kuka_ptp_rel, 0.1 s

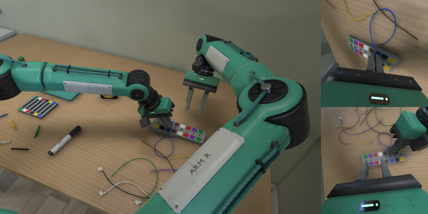R joints -61 140 48 67 133 -106 28, 612 -391 109, -49 10 -87, 19 98 0, 35. L joints 96 -12 -96 68 94 -55 73, 583 -311 43, 15 -48 -87, 17 88 -45, 3. Torso joints 453. Camera 76 -337 585, 73 8 -67, 16 -99 5

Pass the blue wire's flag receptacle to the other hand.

L: PTP_REL {A1 -0.17, A2 -0.03, A3 -0.07, A4 -0.08, A5 -0.11, A6 0.09, A7 -0.04}
L: GRIP(0.4)
